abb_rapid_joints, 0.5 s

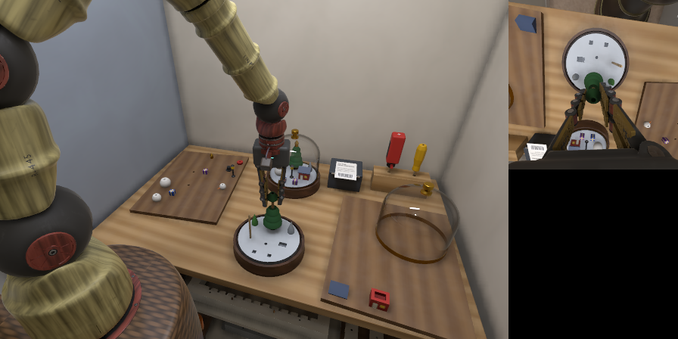R joints 30 5 39 100 1 34 -36, 463 -241 160, 3 -1 -100, -10 99 -1, 28. Torso joints 282. Base. Camera -164 -379 668, 81 24 -54, 27 -96 -3
MoveAbsJ [29.5,5.2,38.6,99.9,1.0,34.2,-36.2], vmax, fine, tool0;
g_MoveTo 27.8;
Set_torso [281.7];
Set_base [0.0,0.0,0.0];

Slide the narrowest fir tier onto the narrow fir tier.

MoveAbsJ [29.6,6.6,39.7,99.6,1.0,32.2,-36.3], vmax, fine, tool0;
g_MoveTo 19.4;
